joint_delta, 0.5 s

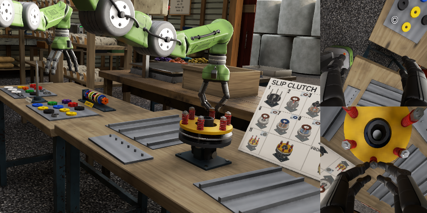R joints 12 38 22 41 136 126 14, 645 -315 989, 0 0 -100, -35 94 0, 15, tips 18 -15 147, 18 16 146, -18 15 146, -18 -14 147. L joints 22 37 37 27 135 127 -62, 622 416 1036, 1 0 -100, 100 9 1, 126, tips 19 74 147, 18 -74 147, -18 -74 146, -18 74 147. Torso joints 820. Base. Camera -482 -799 1250, 83 52 -22, 54 -84 6

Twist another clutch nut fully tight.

R500500500500500500500501t500500499i500501500m500491500r500509500 Lt500499501i500501500m500500500r500501499 B500500500
